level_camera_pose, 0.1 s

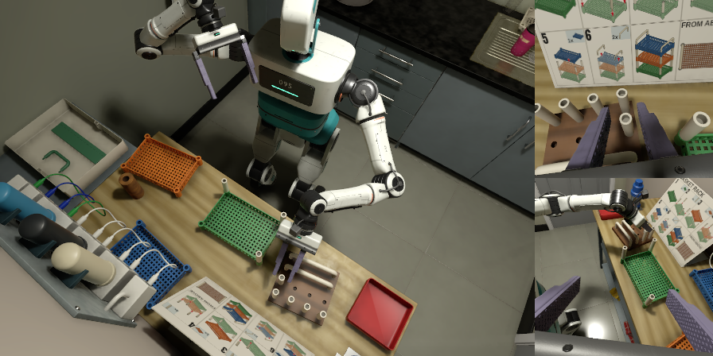R -92 738 705, 34 71 -62, -88 0 -48, 128. L 63 1037 210, -31 71 -63, -90 0 44, 40. Base. Camera 1163, 1 88 47, 100 -1 0
R477685426534571438412500452128 L516759302469571437410500544040 B500500500

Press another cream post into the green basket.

L515763301
